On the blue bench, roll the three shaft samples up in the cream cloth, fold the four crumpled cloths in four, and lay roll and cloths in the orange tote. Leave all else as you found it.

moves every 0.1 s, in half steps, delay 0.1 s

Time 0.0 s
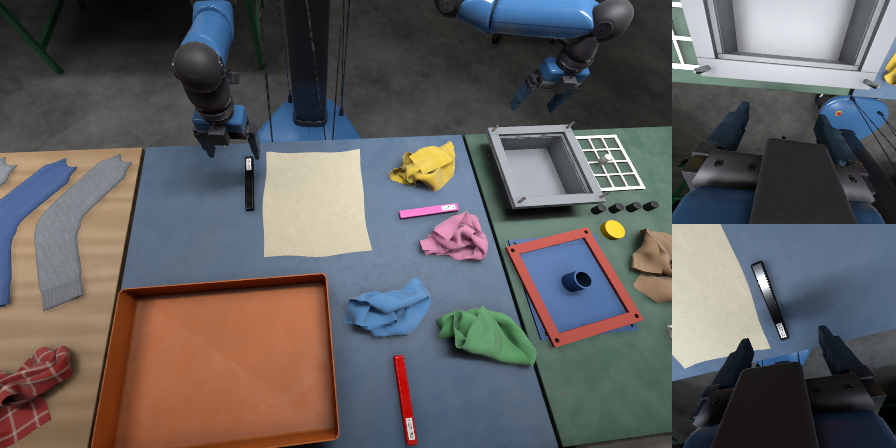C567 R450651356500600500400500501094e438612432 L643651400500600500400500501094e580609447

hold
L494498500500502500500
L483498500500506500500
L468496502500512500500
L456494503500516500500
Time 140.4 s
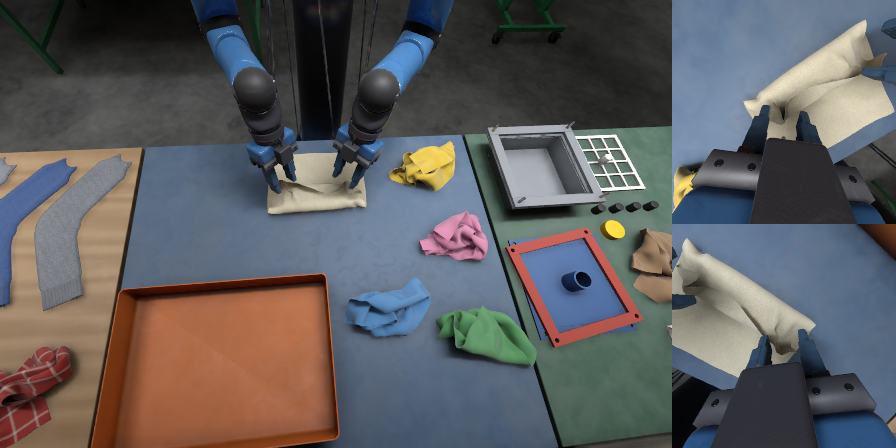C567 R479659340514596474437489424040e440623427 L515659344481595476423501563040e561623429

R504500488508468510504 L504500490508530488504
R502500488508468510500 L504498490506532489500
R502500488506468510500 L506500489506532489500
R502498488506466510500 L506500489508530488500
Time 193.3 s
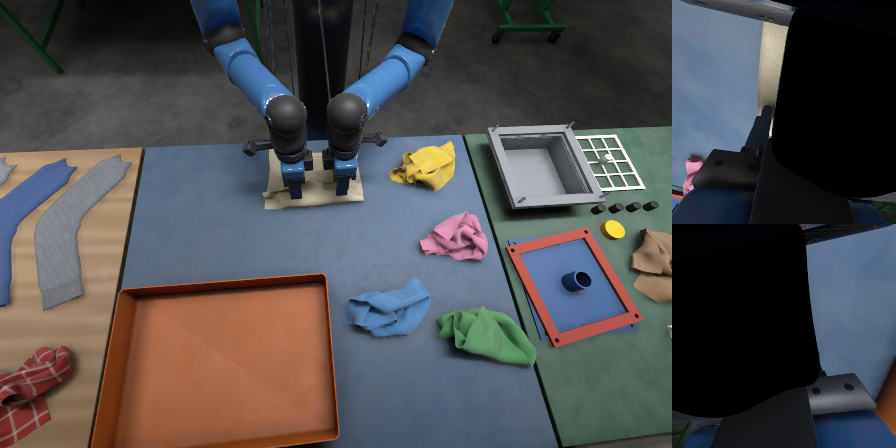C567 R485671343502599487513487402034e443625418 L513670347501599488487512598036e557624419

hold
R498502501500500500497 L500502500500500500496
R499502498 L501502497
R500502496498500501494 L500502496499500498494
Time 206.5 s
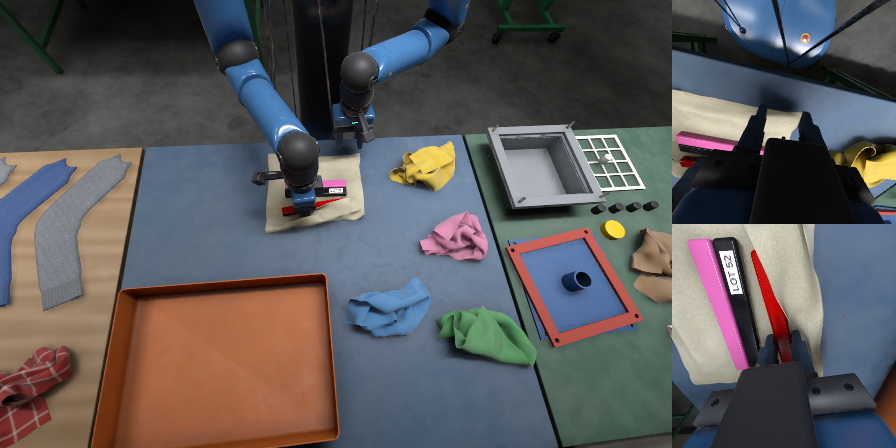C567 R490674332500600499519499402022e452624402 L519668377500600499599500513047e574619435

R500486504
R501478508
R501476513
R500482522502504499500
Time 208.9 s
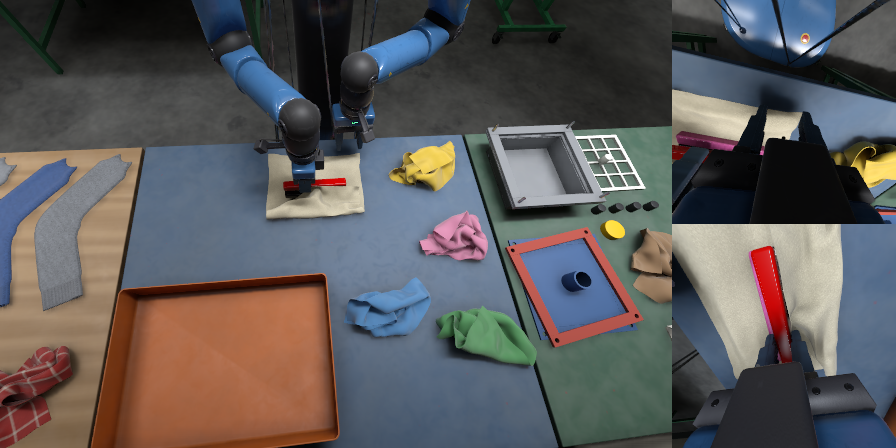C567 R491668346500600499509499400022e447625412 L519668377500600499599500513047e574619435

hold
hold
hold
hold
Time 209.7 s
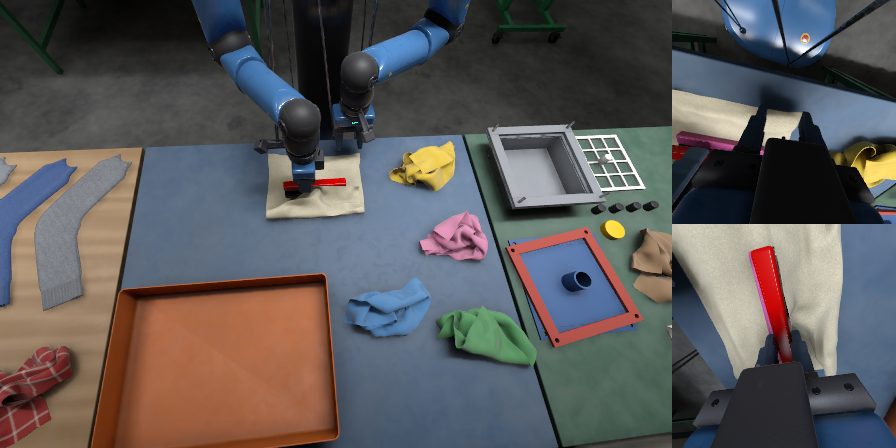C567 R491668346500600499509499400022e447625412 L519668377500600499599500513047e574619435

R501508502
R499506503500500500510
hold
R500500500
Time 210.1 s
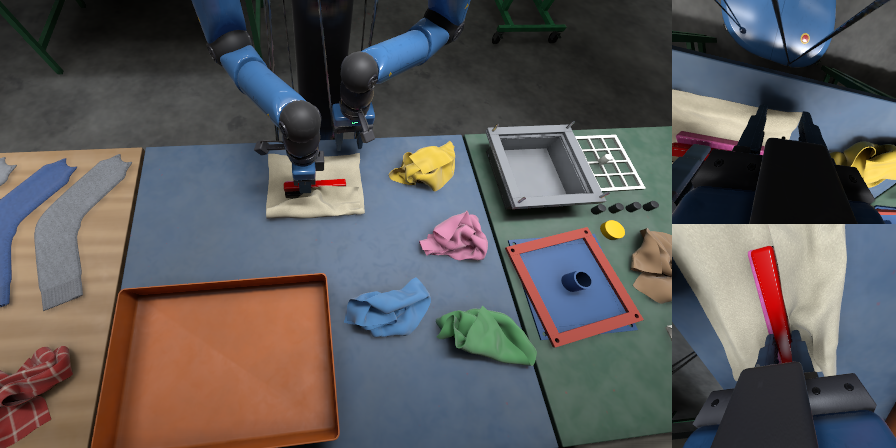C567 R491670346500600499509499400022e447625412 L519668377500600499599500513047e574619435

hold
R500500500500502500504
hold
hold
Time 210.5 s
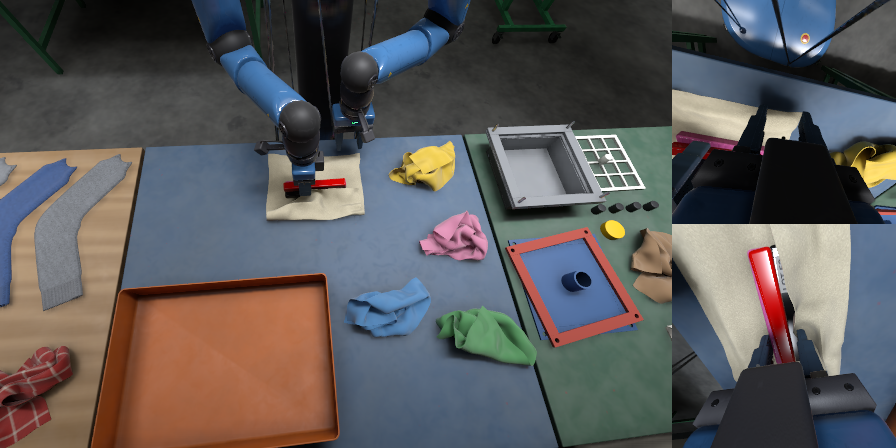C567 R491670346500600499508499400036e447625412 L519668377500600499599500513047e574619435

hold
hold
hold
hold
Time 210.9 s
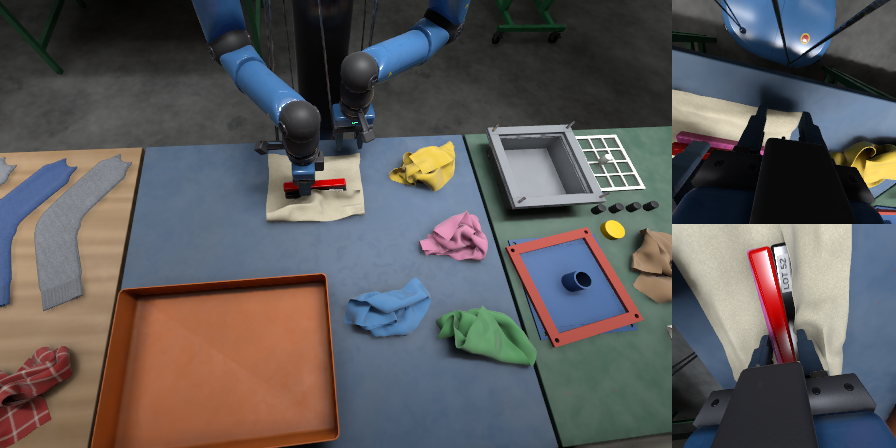C567 R491670346500600499508499400036e447625412 L519668378500600499599500513047e574619435

hold
hold
hold
R500498500 L501496493500502500497
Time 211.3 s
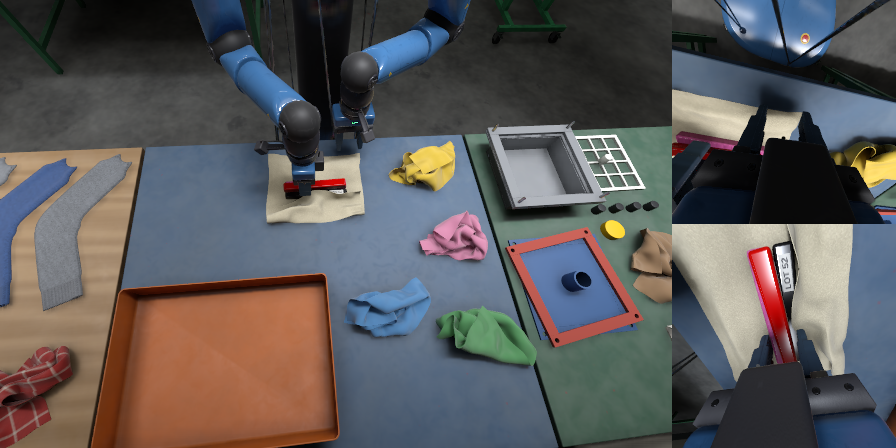C567 R491670346500600499508499400036e447625412 L519668377500600499599500513047e574619435

R500494500 L504490488
R500490500 L506484478500496500500
R500488500 L508482471500492500493
R500484500 L508486471500482500500
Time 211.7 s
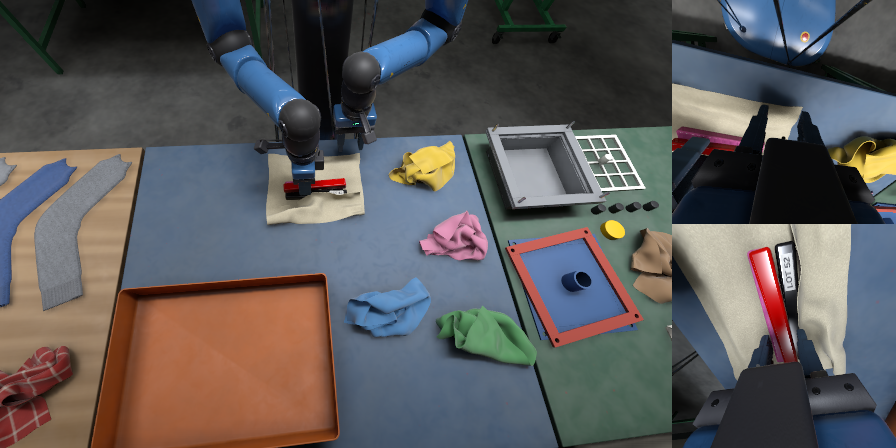C567 R491669346500600499508499400036e447625412 L520666375500600500599500514044e572620434

R497480499500498500497 L505494474500470500500
R491484495 L504498477500466500500
R487490490 L503498480500466500495
R485494489 L503500481500464500500
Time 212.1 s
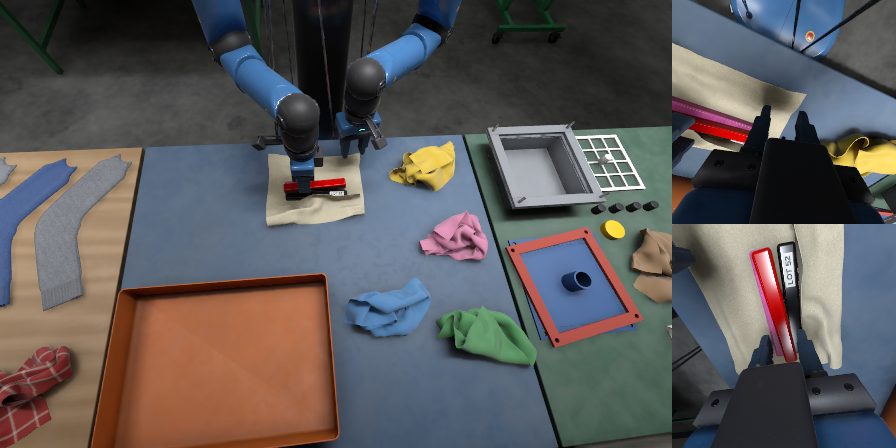C567 R490665346500600499509499400036e447625411 L521665369500600500595500532037e567621433

R483498490501498502495 L503500480500464500500
R481500490 L501498480500466500500
R480500488500498500497 L501500482500466500496
R482498488 L503500481499466498500
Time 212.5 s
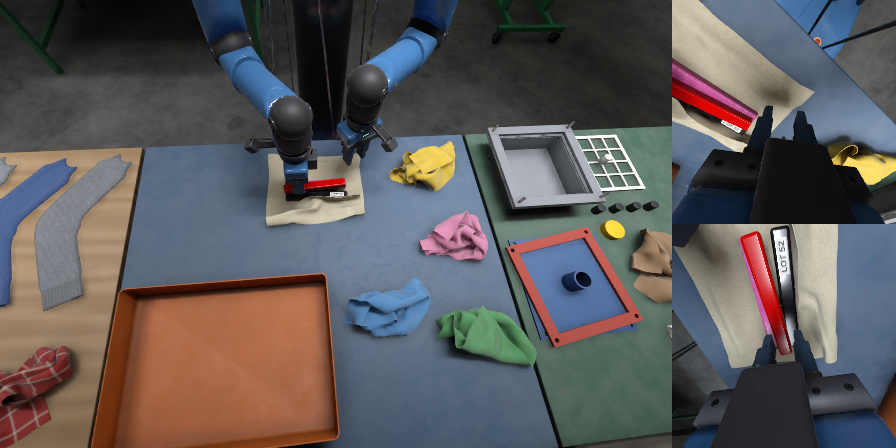C567 R486665343500600500510500400028e447625411 L522665365500600500583500556032e564622430

R483498490 L503500480499466498497
R483500490 L503498481500464500500
R482500488500498500495 L501498482500464500500
R482500488 L501500482500466500500
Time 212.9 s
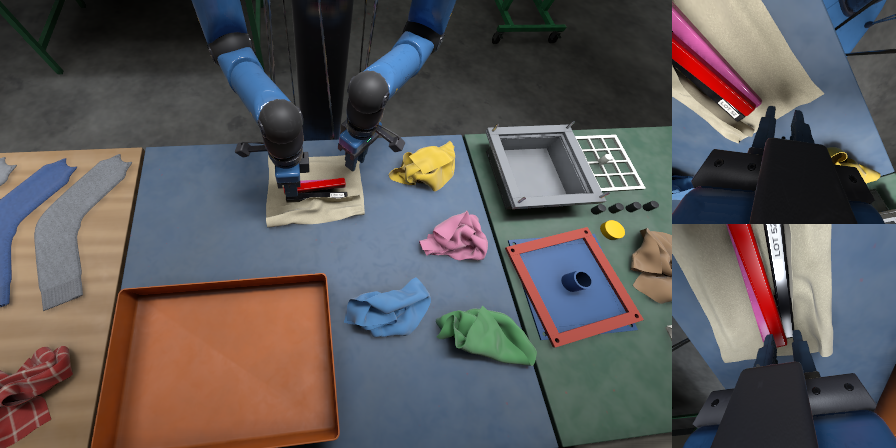C567 R482665341500600500510500401025e447625410 L523665360500600500565500576025e562623428

R483500490500498500497 L503500481500466500496
R482500488 L503500480500466500500
R482500488 L501500480500466500497
R482500488 L503500481500466500500
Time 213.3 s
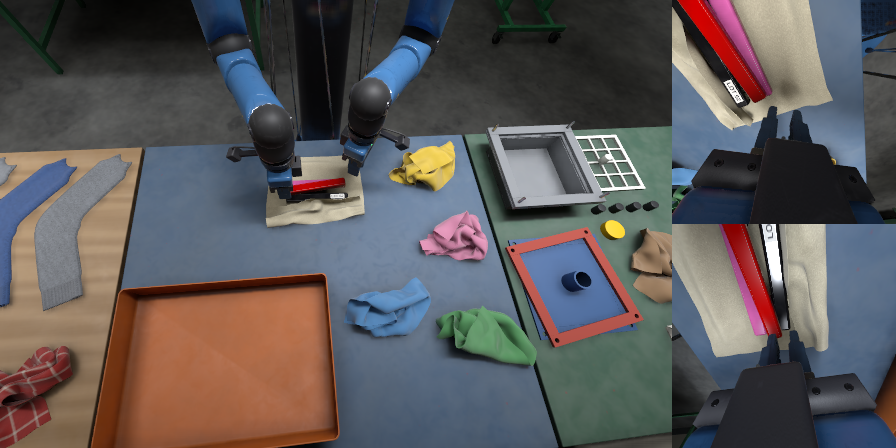C567 R478665338500600500512500401017e447625410 L523665356500600500542500591021e560624425

R483500490500498500495 L503498481500466500500
R483500490 L501498482500464500500
R485504489 L501500482499464498495
R488510492 L503502480499466498500
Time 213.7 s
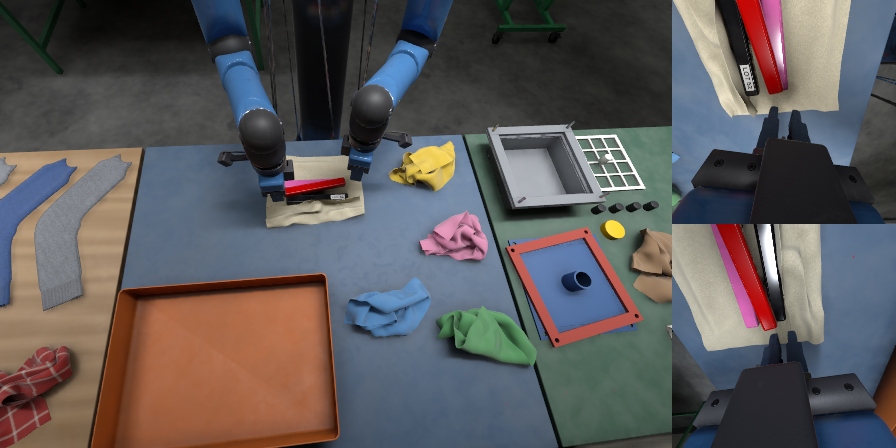C567 R474665336501600500512500401012e447624409 L523665352500600500517500599018e558624422

R491516495 L503502480500468500500
R495516498 L501506482500472500500
R499514498 L500512485500478500500
R499510498 L500514489
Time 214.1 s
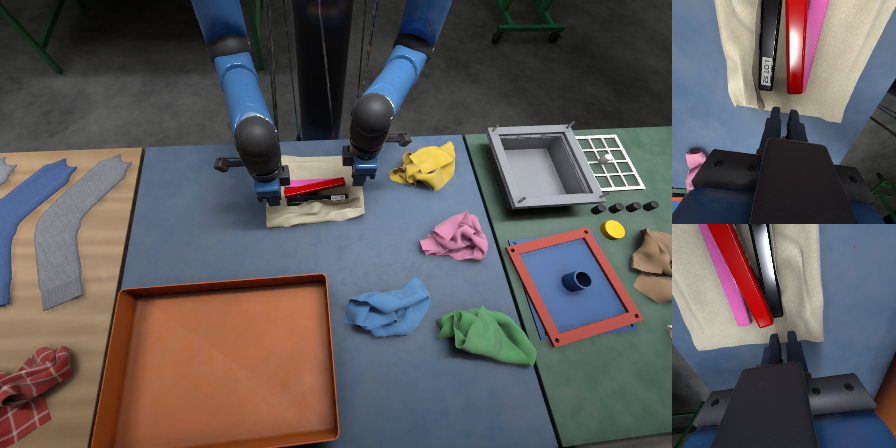C567 R472668334500600500512500401012e447624409 L524666348500600500492500600013e556624419

L499514496
R500502500 L499510498
hold
hold
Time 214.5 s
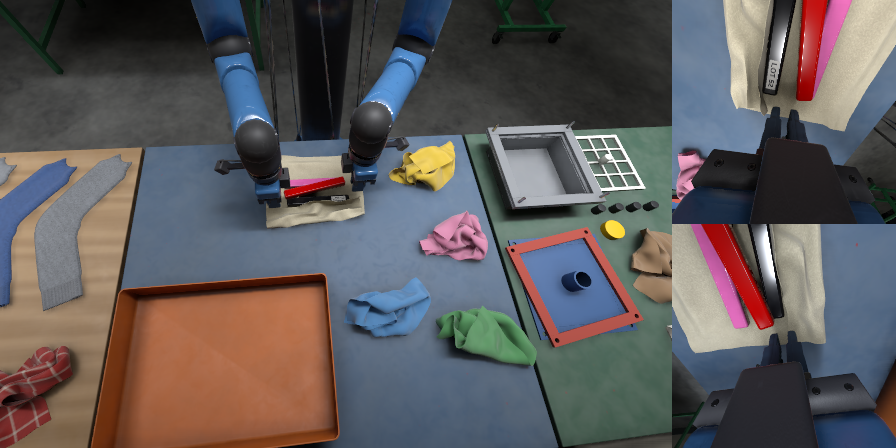C567 R472669334500600500512500401012e447624409 L524668346500600500488500599013e555624418

hold
hold
hold
hold
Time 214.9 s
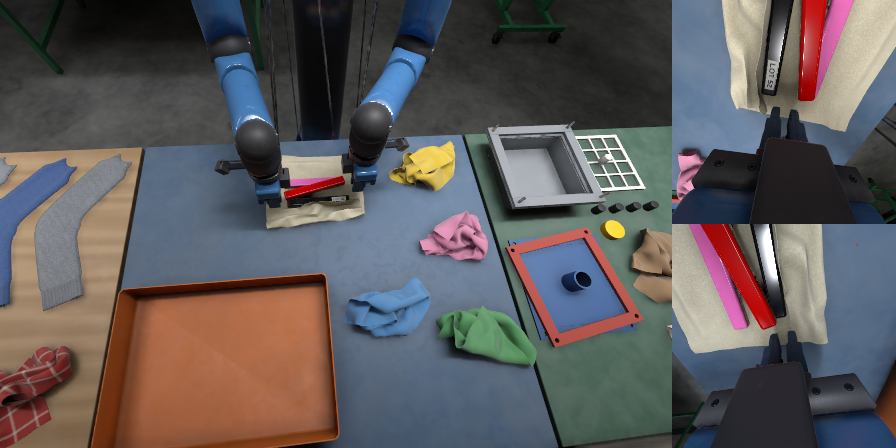C567 R472669334500600500512500401012e447624409 L524668346500600500488500599013e555624418

hold
hold
hold
hold
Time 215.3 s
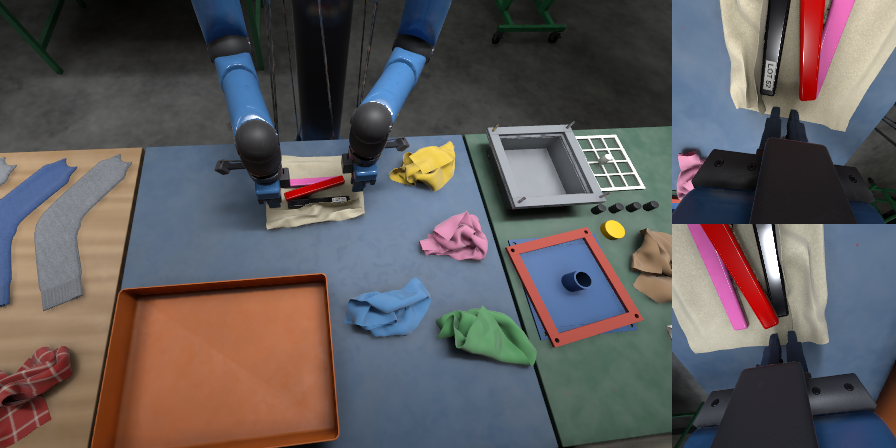C567 R472669334500600500512500401012e447624409 L524668346500600500488500599013e555624418

hold
hold
hold
hold
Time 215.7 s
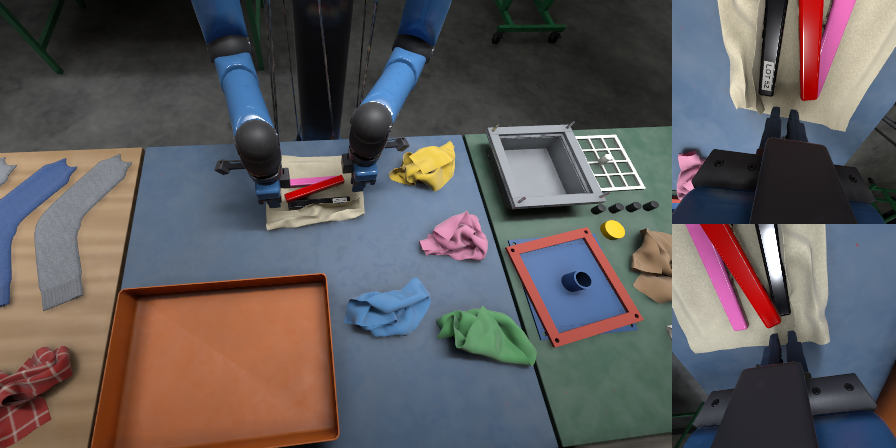C567 R472669334500600500512500401012e447624409 L524668346500600500488500599013e555624418

hold
hold
hold
hold
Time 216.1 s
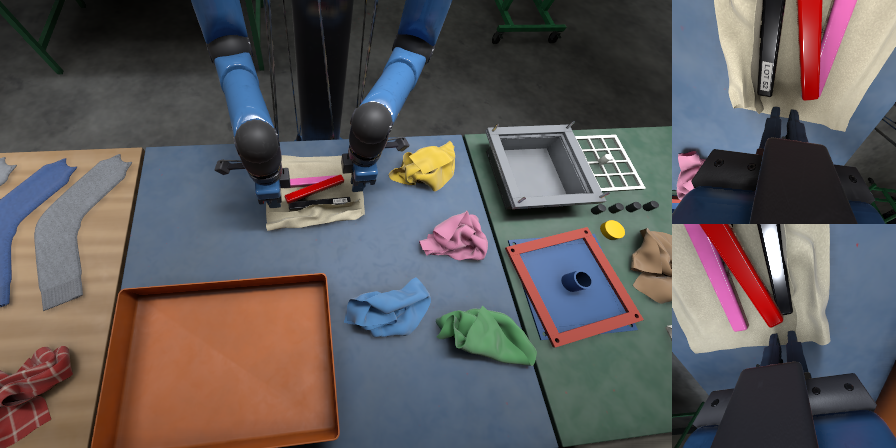C567 R472669334500600500512500401012e447624409 L524668346500600500488500599013e555624418

hold
R497500499 L500500496
R496502495 L501502491
R494506491498498501500 L501506487498498501500
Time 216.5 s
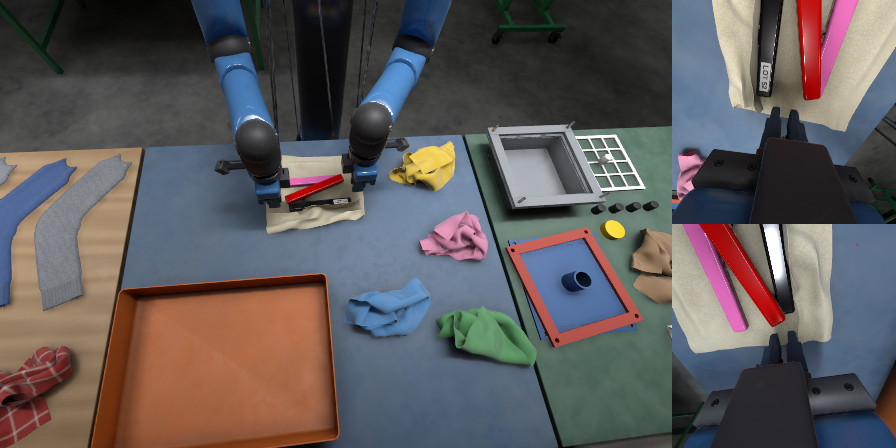C567 R472669334500600500512500401012e447624409 L524668346500600500488500599013e555624418

R492508490 L503508481
R492510490 L504510479
R494512491 L503512480
R496514495 L501516487
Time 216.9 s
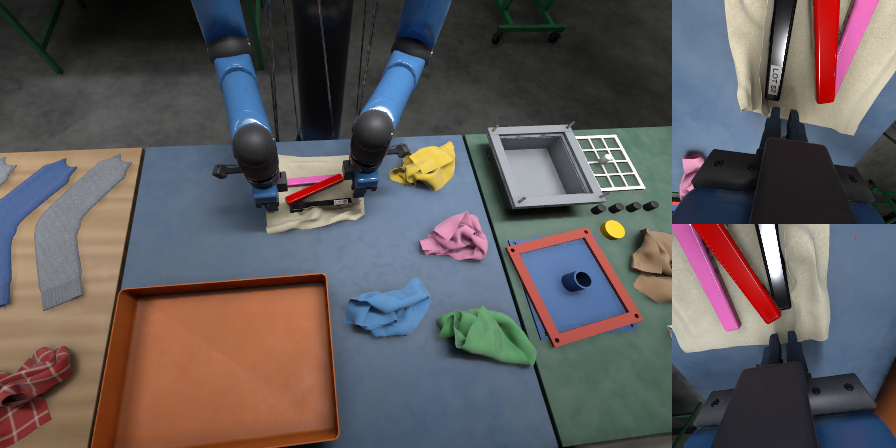C567 R471671332500600499513499401012e447624408 L524670342500600500487500599013e554625415

R497514499 L501518493
R500512500 L501516497
R500508500 L500512500
R500504500 L501506502
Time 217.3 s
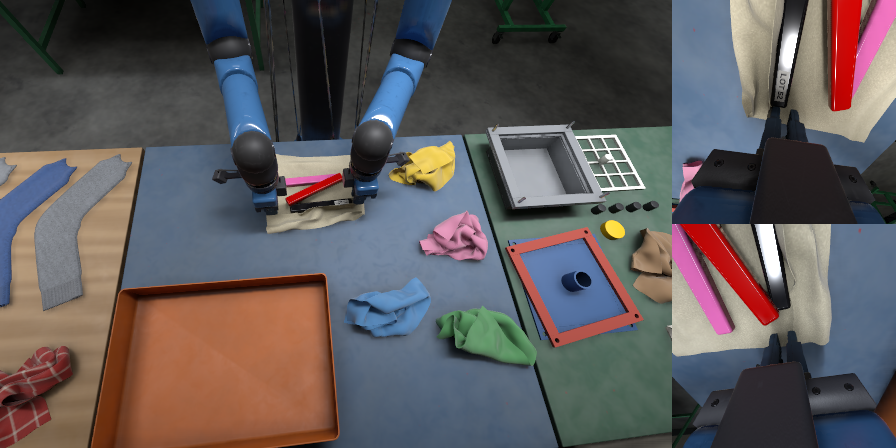C567 R470675331500600499513499401012e447624408 L525674340500600500487500599013e554625414

R501504502 L500504500
R501504502 L500504500
R500504500500500500509 L500504500499500498508
hold
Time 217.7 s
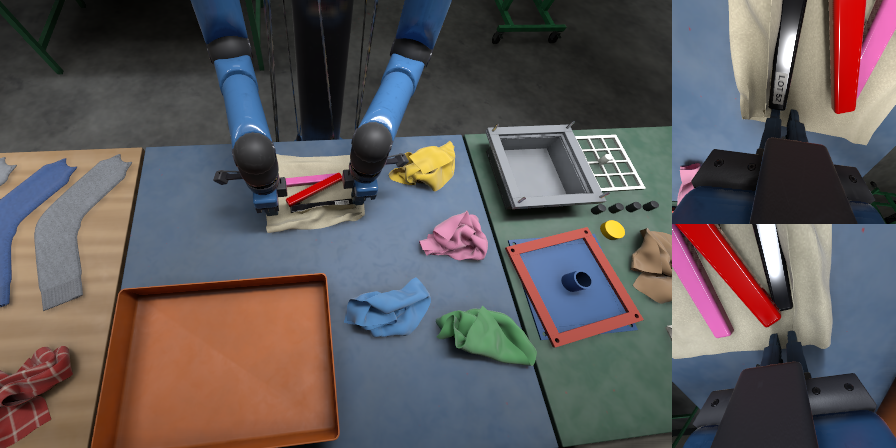C567 R470675331500600499513499401012e447624408 L525675340500600499487501599013e554625414

hold
hold
hold
L500502500
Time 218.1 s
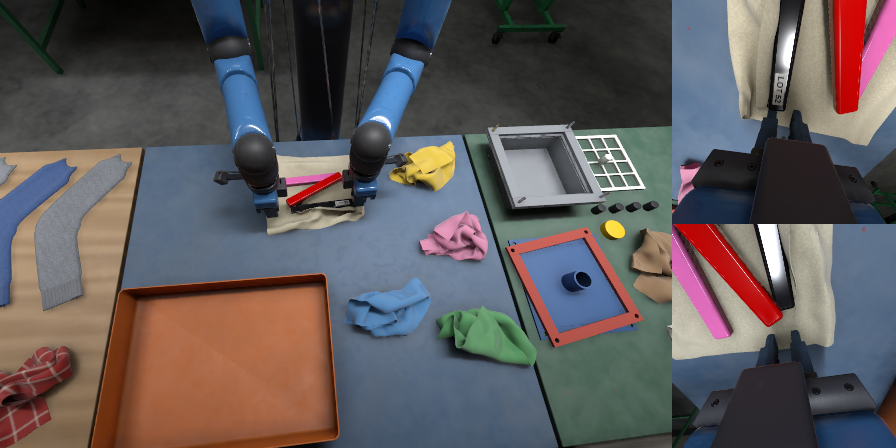C567 R470675331500600499513499401021e447624408 L525675340501600499487501599021e554625414

R500502500500500500509 L500502500501500502510
R500502496 L500502496
R501500491500500500509 L501502491500500500509
R502502488 L502502488
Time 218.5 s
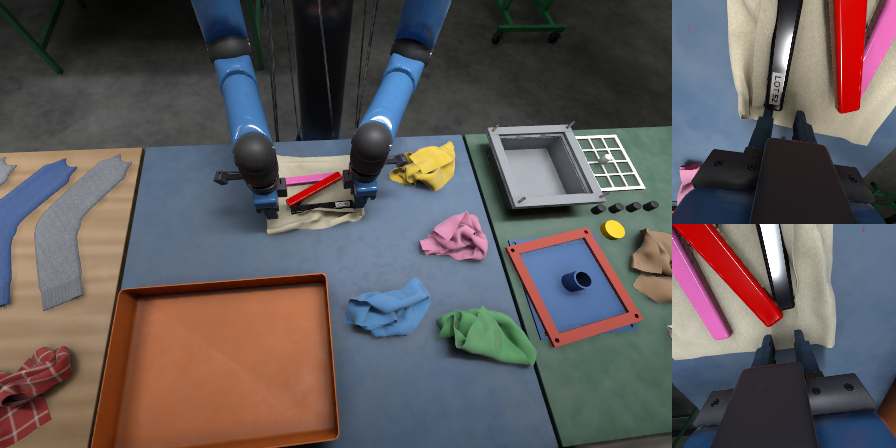C567 R470675331500600499513499401037e447624407 L525675340500600499487501599037e554625414

R502502488500500500510 L502502488502500499509
R502500488 L502502488
R500500489502502499509 L502502488500500500510
R502502488 L502502488
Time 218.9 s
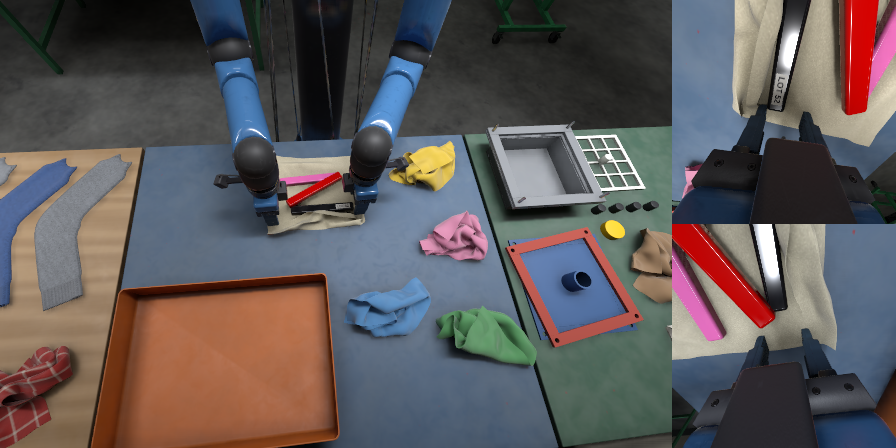C567 R471675329500600499513499401049e448624406 L525675338500600500487500599048e553625412

R502502488500500500509 L502502488500500500509
R502500488 L502502488
R502500488500500500509 L502502488500500500509
R502502488 L502502488
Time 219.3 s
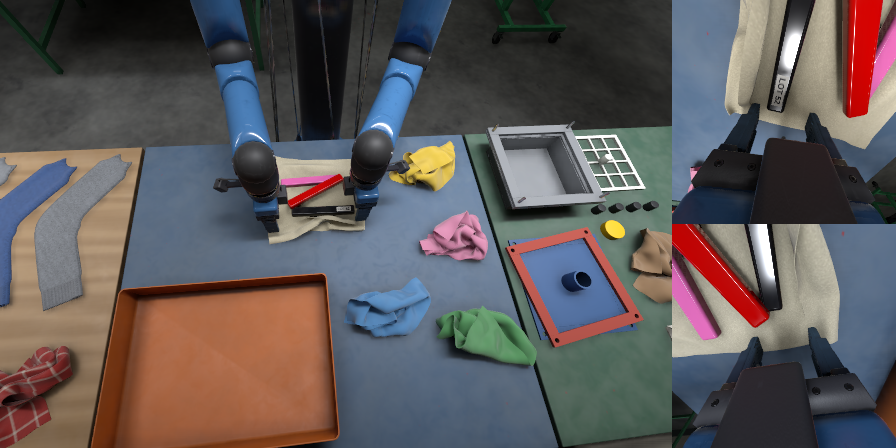C567 R471675327500600499513499401067e449624403 L525675335500600499487501599067e552625410

R500502489500500500509 L503502490502500499509
R500500489 L503502490
R502500488500500500510 L502502488500500500510
R502502488 L502502488
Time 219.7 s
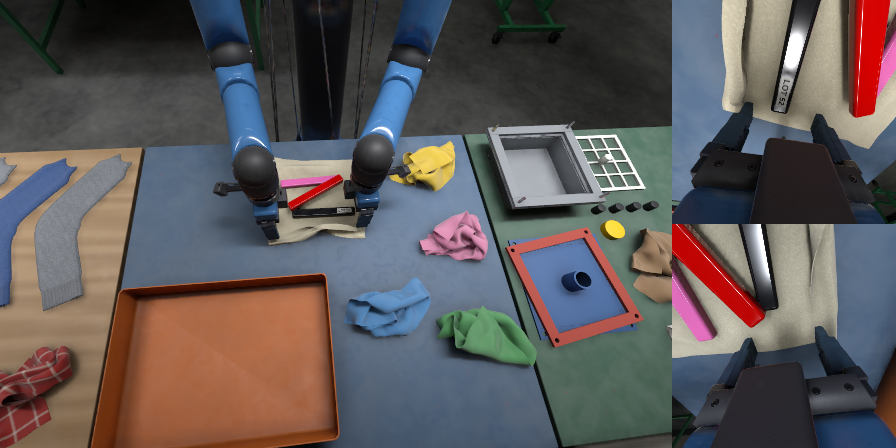C567 R471675324500600500513499401084e449624401 L526675333501600500487500599085e552624408

R502502488 L502502488
R502500488 L502502488
R501500491 L502502488
R500502494
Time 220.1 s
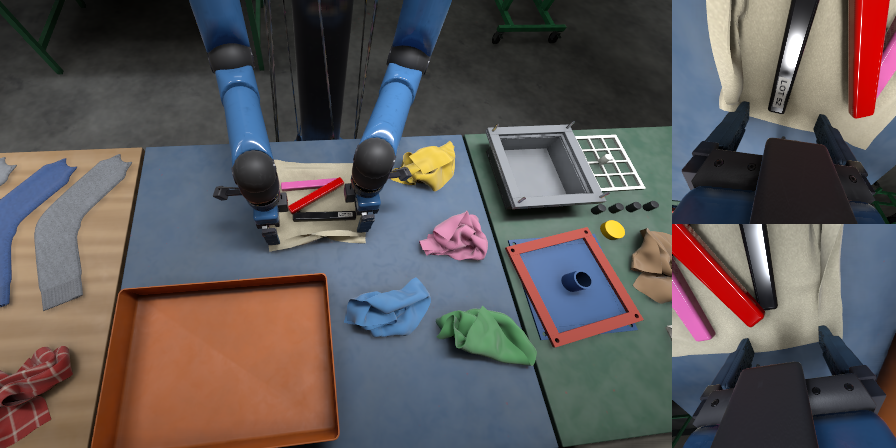C567 R471675322500600500513500401094e450623399 L526675331500600499487501599094e551624406

L501502497
hold
hold
hold
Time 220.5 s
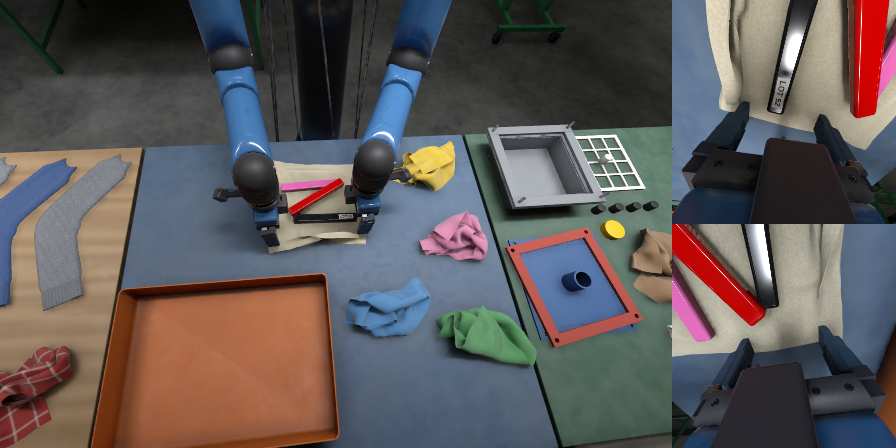C567 R471675321500600499513499401094e450623398 L526675330500600499487501599094e551624406

hold
hold
hold
hold
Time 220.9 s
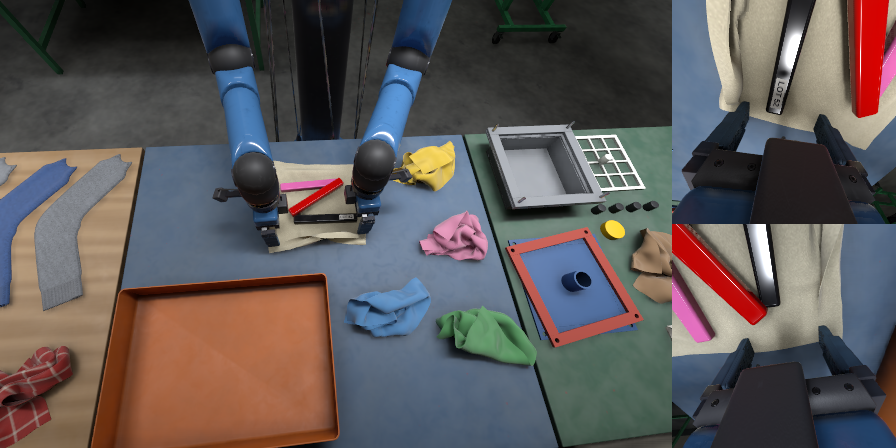C567 R471675321500600499513499401094e450623398 L526675330500600499487501599094e551624406

hold
hold
hold
hold
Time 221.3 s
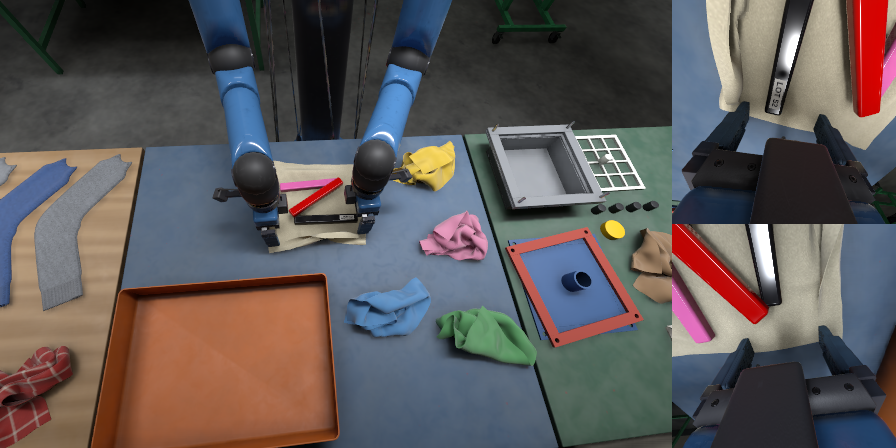C567 R471675321500600499513499401094e450623398 L526675330500600499487501599094e551624406

hold
hold
hold
hold
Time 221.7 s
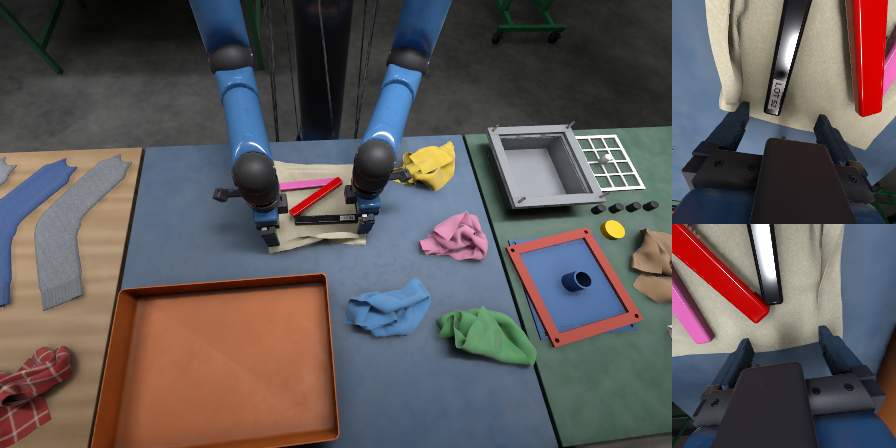C567 R471675321500600499513499401094e450623398 L526675330500600499487501599094e551624406

hold
hold
hold
hold
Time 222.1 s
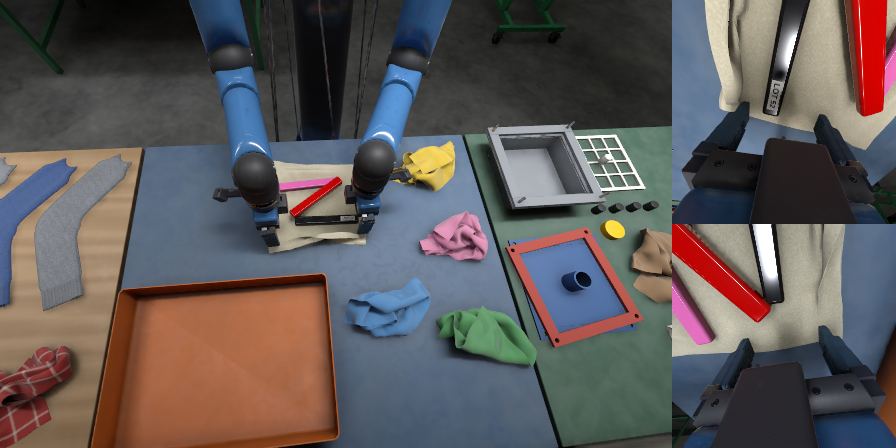C567 R471675321500600499513499401094e450623398 L526675330500600499487501599094e551624406

hold
hold
hold
hold
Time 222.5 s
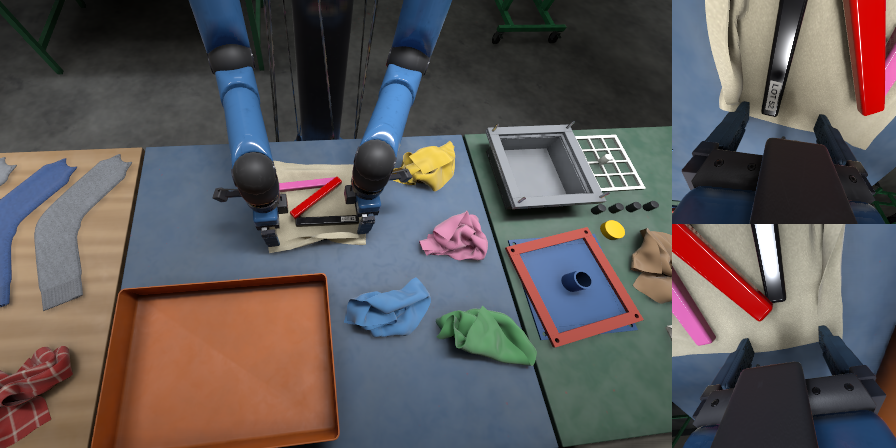C567 R471675321500600499513499401094e450623398 L526675330500600499487501599094e551624406

hold
hold
hold
hold
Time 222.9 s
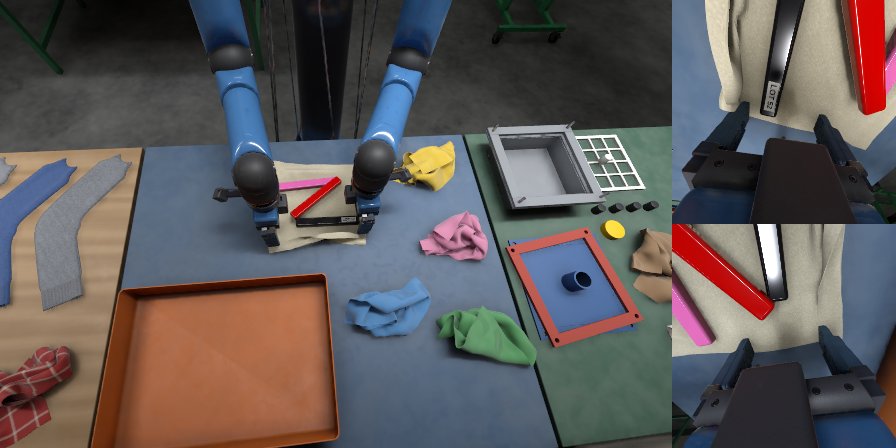C567 R471675321500600499513499401094e450623398 L526675330500600499487501599094e551624406

hold
hold
hold
hold
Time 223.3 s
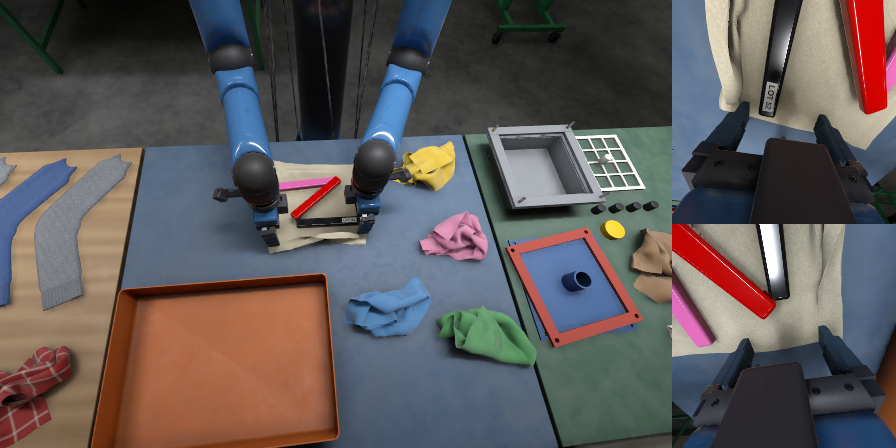C567 R471675321500600499513499401094e450623398 L526675330500600499487501599094e551624406

hold
hold
R502498499 L502500499
R502486499500500500497 L502486499501500502497
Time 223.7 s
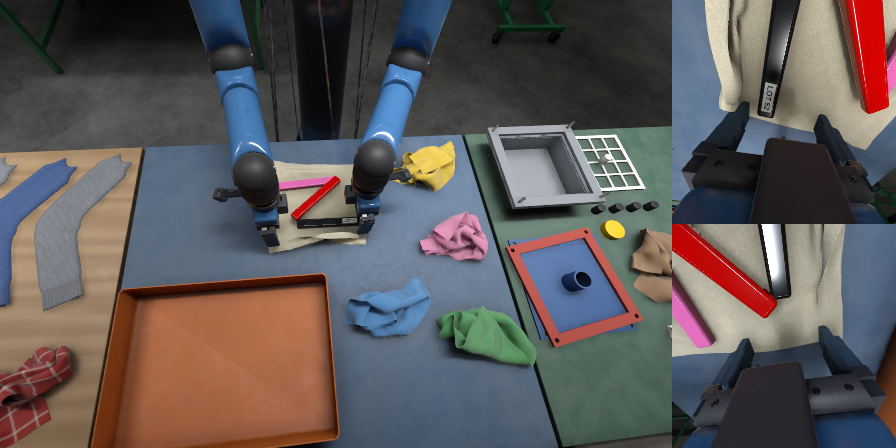C567 R471675321500600500513500401094e450623398 L526675330500600499487501599094e551624406

R503470501500498500490 L501470497501500502490
R511454506500490500494 L505456496500500500485
R522450513500482500490 L512450497500500500465
R534466521500474500500 L520464496
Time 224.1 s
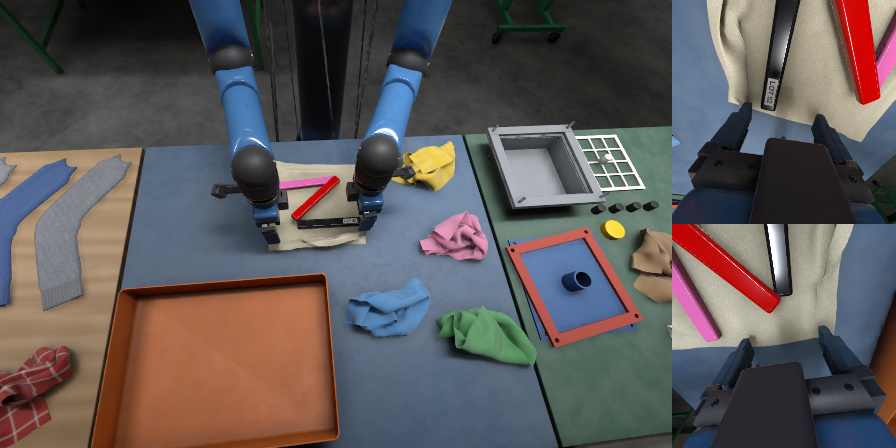C567 R473670322500600499516499401094e450623398 L527670330500600500487500599080e551624405

R543488526500468500496 L525484492500500500474
R545498527501464502500 L527494491
R546496524500464500489 L527494491502500499475
R547496526502464499500 L527494491
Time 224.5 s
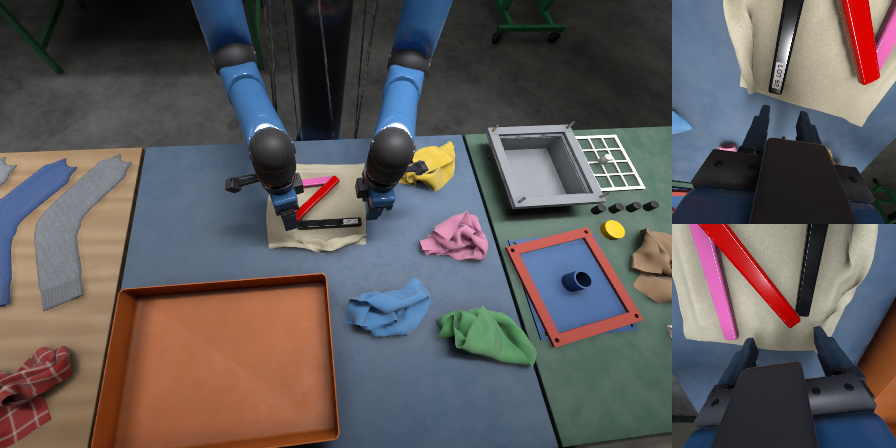C567 R481665327500600499538500408080e451623399 L532665328500600500487500599040e551624404

R545498527502464499496 L525496492499500498487
R545498527500464500500 L519496494
R545498527500466500497 L512496497500500500500
R542510524500468500500 L506498500
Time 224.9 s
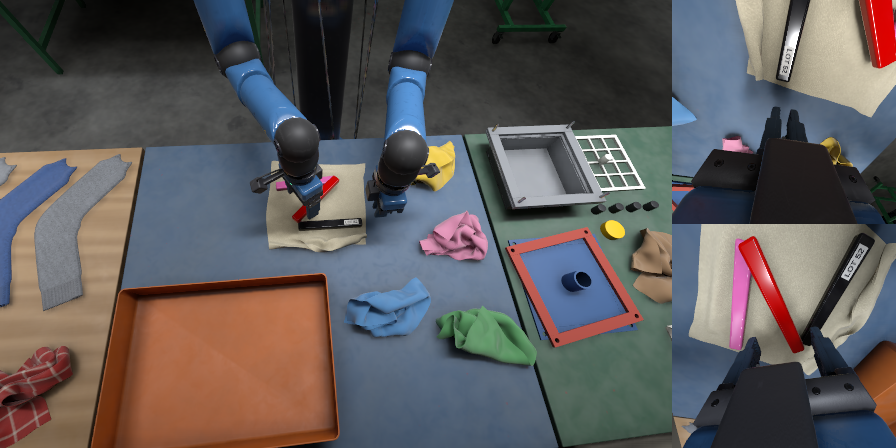C567 R493664333500600499564500424070e454623401 L537663326500600500487500599013e551624403

R536522520502470499500
R522530513502482499500
R508532503
R500522500
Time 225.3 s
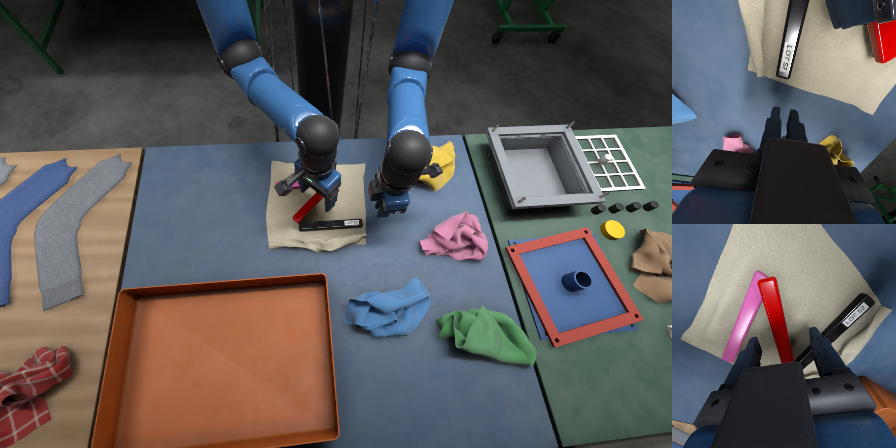C567 R499669337499600500577501436070e454623401 L538663326500600500487500599013e551624403

hold
hold
R500498500499500498480
hold
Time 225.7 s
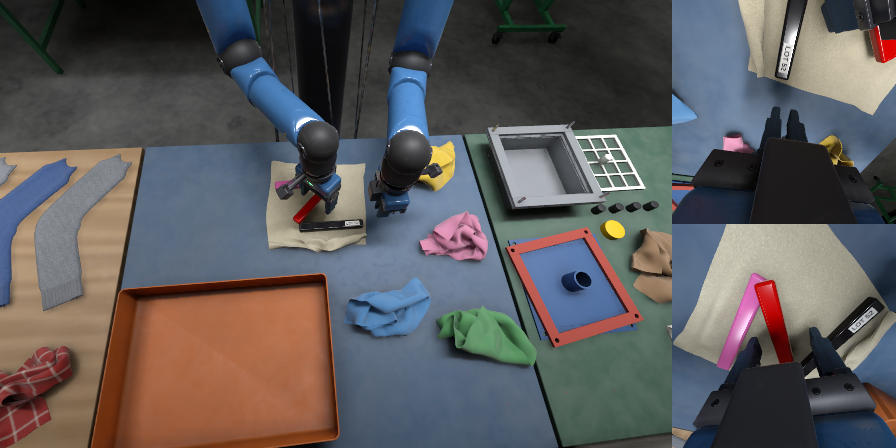C567 R499671337500600500577500436070e454623402 L538663326500600500487500599013e551624403

hold
hold
hold
hold
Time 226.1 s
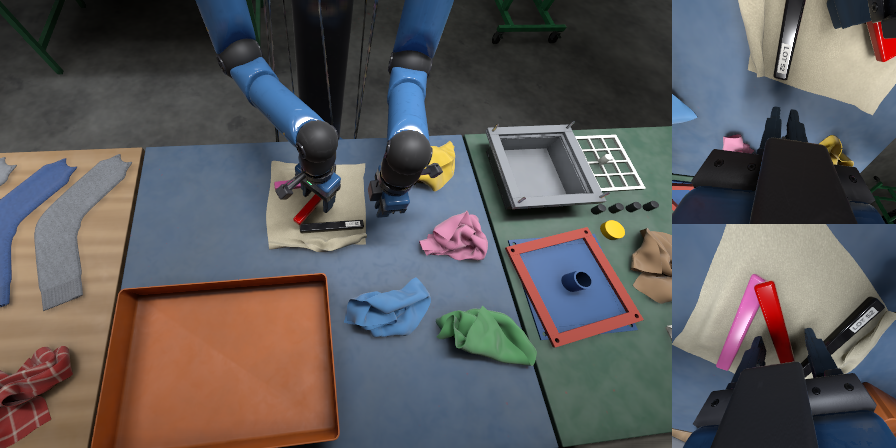C567 R499671337500600500577500436050e454623402 L538663326500600500487500599013e551624403

R501500502501500502480
hold
R500500500
hold
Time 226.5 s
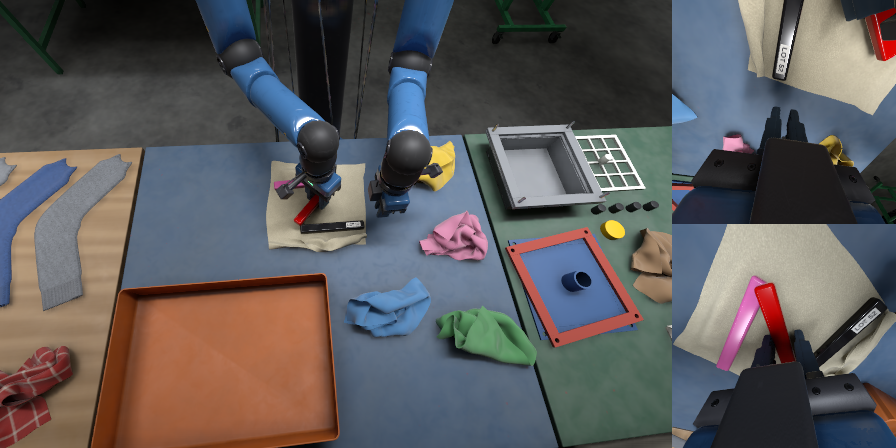C567 R499671337500600500577500436030e454623402 L538663326500600500487500599013e551624403

R500500500499500498470
hold
hold
hold
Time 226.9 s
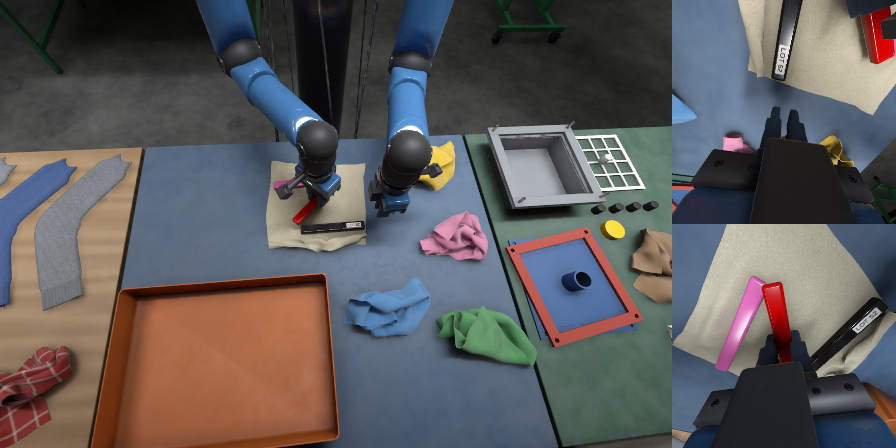C567 R499671337500600500577500436021e454623402 L538663326500600500487500599013e551624403

hold
hold
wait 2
R500492500
R500486500
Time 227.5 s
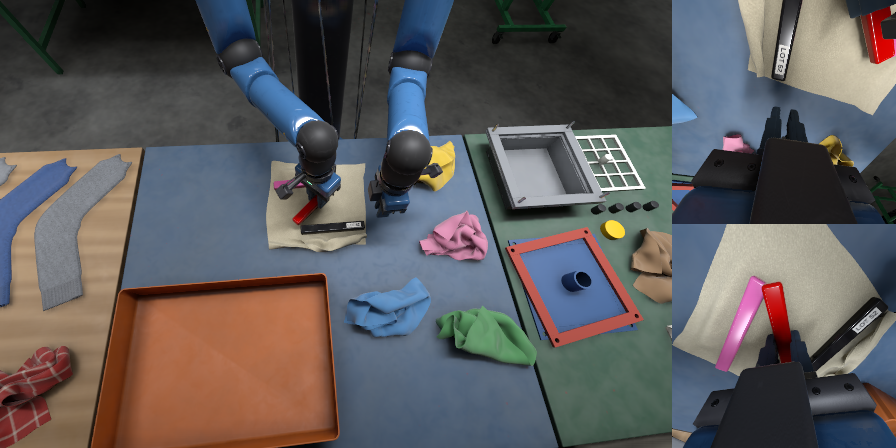C567 R499671337500600500577500436021e454623402 L538663326500600500487500599013e551624403

R500486500
R500488500
R500492500
R500496500
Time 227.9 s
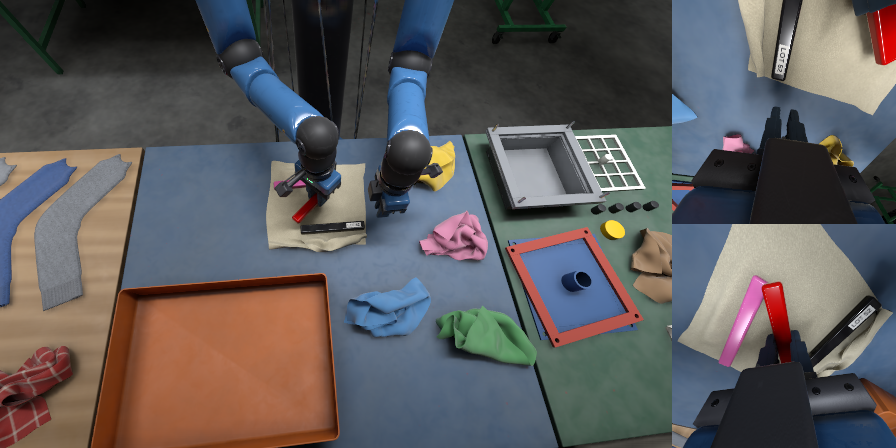C567 R499668337500600500577500436021e454623401 L538663326500600500487500599013e551624403

hold
hold
R502500499500506500500
R503500497500514500500
R504500494500522500500
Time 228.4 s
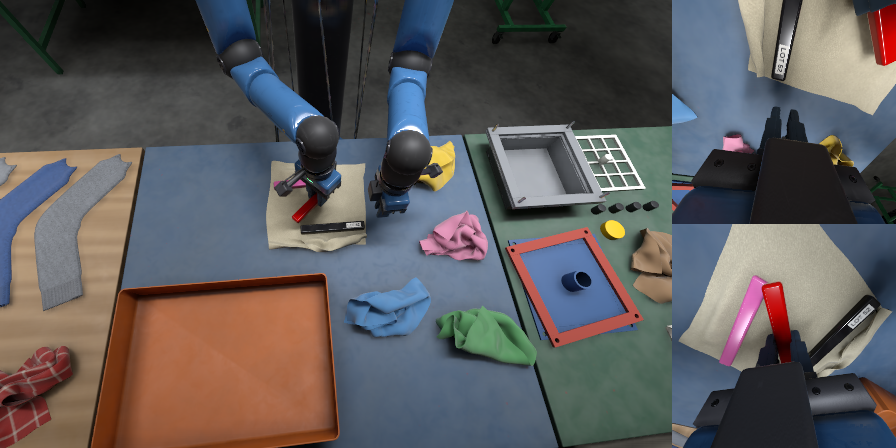C567 R499668337500600500575500434021e454623401 L538663326500600500487500599013e551624403

R505500491500528500500
R507500491500532500500
R507500491500534500500
R506500493500532500500
